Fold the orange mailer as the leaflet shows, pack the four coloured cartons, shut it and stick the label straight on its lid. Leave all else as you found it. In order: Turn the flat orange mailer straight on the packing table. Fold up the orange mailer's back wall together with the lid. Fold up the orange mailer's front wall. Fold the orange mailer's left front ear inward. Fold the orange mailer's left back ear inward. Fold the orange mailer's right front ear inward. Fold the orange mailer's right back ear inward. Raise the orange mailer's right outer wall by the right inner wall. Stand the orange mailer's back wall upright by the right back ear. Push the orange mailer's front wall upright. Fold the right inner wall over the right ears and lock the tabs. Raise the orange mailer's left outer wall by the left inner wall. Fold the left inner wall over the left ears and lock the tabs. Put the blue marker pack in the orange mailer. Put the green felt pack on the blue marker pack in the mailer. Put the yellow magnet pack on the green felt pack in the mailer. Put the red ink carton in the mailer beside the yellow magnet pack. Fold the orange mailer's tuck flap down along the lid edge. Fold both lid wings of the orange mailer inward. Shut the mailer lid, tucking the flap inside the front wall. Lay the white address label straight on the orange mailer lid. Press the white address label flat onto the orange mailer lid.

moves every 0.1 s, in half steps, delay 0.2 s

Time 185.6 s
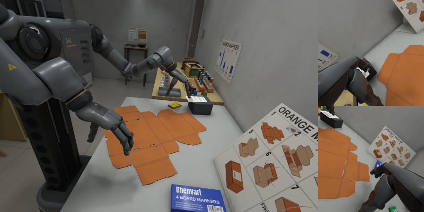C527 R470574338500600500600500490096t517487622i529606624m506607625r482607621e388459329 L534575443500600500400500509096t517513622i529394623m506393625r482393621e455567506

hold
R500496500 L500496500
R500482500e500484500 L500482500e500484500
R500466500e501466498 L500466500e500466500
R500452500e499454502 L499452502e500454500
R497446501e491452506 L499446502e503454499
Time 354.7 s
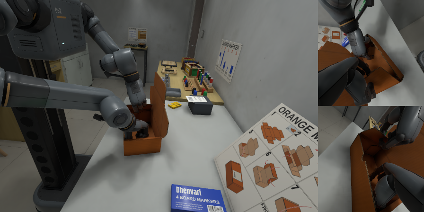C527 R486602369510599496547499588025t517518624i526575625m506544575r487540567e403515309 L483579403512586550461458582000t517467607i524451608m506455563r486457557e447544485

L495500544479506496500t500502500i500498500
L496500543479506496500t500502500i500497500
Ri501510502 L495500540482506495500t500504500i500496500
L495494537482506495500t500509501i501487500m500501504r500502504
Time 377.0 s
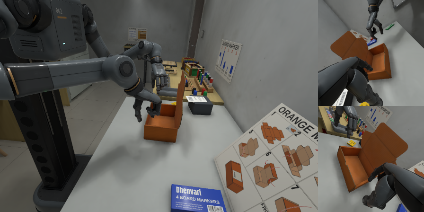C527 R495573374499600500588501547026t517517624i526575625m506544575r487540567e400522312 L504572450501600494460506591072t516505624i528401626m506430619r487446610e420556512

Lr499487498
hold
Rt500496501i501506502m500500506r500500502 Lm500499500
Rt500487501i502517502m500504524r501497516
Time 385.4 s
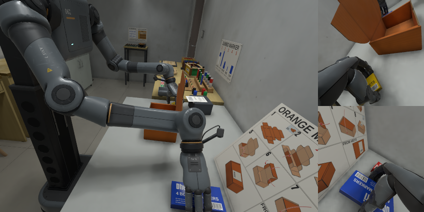C527 R537601316516599499492500400081t517491623i527583625m506593625r484582621e441544346 L531602460500600500438500578052t517488624i527418625m506421625r485425621e433556507

Ri500495500r500495500 Li500505500
Rt500503501i500499500r500498500 Li500505500
Rt500508502i500499500m500499500r500504500 Li500505500
Rt500513503i500498500m500497500 Lt500499500i500501500
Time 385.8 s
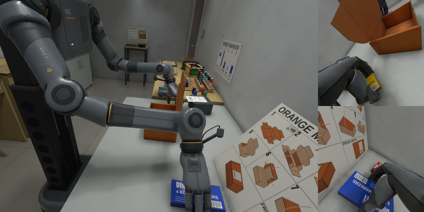C527 R537601316516599499492500400079t517490623i526578625m506593625r485577621e441544346 L531602460500600500438500578050t517487624i527420625m506421625r485424621e433556507

Rt500514503i500495499 Lt500495500i500503500m500502500r500501500
R500494500t500510502i499493499 Lt500490499i500505499m500503499r500502499
R500464500i499491499m500498500r500498500 Lt501488499i499507499m500503499
R500430500m500499500 Lt501490499
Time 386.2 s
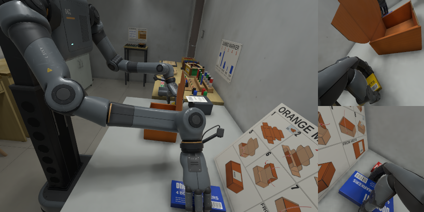C527 R537601316516599499492500400074t517495624i527580625m506591625r484580621e441544346 L531602460500600500438500578049t517487624i526422625m506422625r485424621e433556507

R499412502e497488476 Lt501489499i499508499m500503500
R495414504500498500500e497488476 Lr500501500
R487428513499492502500e484496477
R476450522501484503500
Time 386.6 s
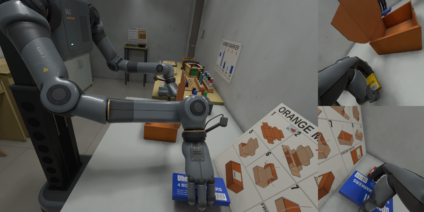C527 R537590316516599499492500400073t516495624i526579625m506589625r484580621e440543343 L531602460500600500438500578046t517485623i526422625m506423624r485424621e433556507

R458474535502474501500
R447488544500466500500
R441498550500462500500
R442500551500462500500
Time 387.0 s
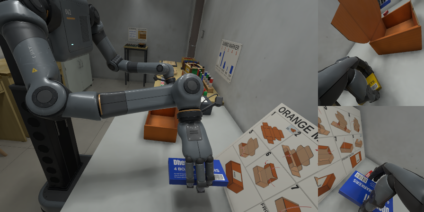C527 R532578320516599501503500400073t516495624i526579625m506590625r484580621e433544338 L531602460500600500438500578046t517485624i526422625m506423625r485424621e433556507

R442500551500462500500
R442500551502462501500t502509502e427500476
R442500551502462501500e428494474
R442500551499462502500e431490478
